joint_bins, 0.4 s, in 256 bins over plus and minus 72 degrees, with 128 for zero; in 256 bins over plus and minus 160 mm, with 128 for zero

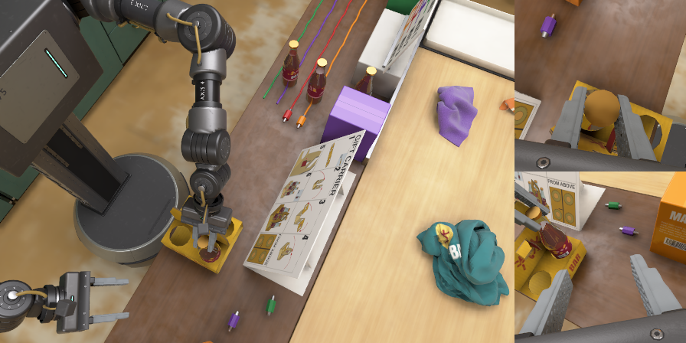R joints 111 73 -116 133 -34 -18 -74, 510 -296 277, 63 43 -64, 57 -82 0, 58. L joints 98 2 -114 78 -34 12 -86, 590 -105 189, 9 -55 -83, -98 -17 0, 28. Torso joints 779. Base. Camera 800 -214 1125, -18 34 -92, 89 45 -1

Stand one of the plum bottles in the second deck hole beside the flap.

128 128 128 128 128 128 128 134 127 128 128 127 129 128 127 0 128 128 128 128
